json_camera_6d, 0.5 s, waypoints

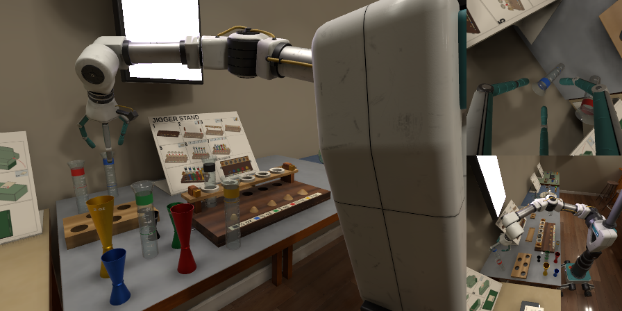R -399 -21 784, -28 64 71, -56 49 -67, 77, tips 0 -45 200, 39 23 200, -39 22 200. Base. Camera 308, -3 -98 -21
{"arm": {"position": [-0.399, -0.021, 0.784], "rotation": [0.778, 0.587, -0.223, -0.561, 0.491, -0.666], "gripper": 0.077, "thumb": [0.000, -0.045, 0.200], "index": [0.039, 0.023, 0.200], "middle": [-0.039, 0.022, 0.200]}, "base": [0.000, 0.000, 0.000]}

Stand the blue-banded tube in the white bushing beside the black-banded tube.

{"arm": {"position": [-0.420, 0.016, 0.827], "rotation": [0.778, 0.588, -0.221, -0.561, 0.491, -0.667], "gripper": 0.077, "thumb": [0.000, -0.045, 0.200], "index": [0.039, 0.023, 0.200], "middle": [-0.039, 0.023, 0.200]}, "base": [0.000, 0.000, 0.000]}
